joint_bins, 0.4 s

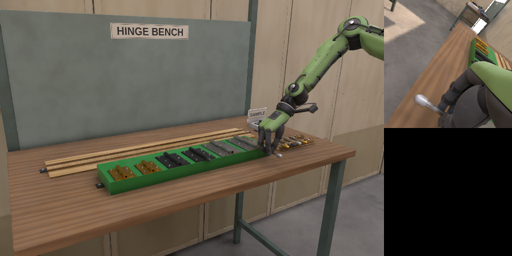R joints -41 121 106 4 101, 501 -355 54, 7 3 -100, 89 45 7, 3, tips 15 36 124, 24 54 126, 6 55 125, -11 43 56. Torso joints 651. Base. Camera 831 610 431, -6 -95 -29, -100 6 2

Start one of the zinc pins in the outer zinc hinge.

115 146 99 154 140 0 128 128 128 128 128 128 128 128 128 128 128 128 128 128 128 128
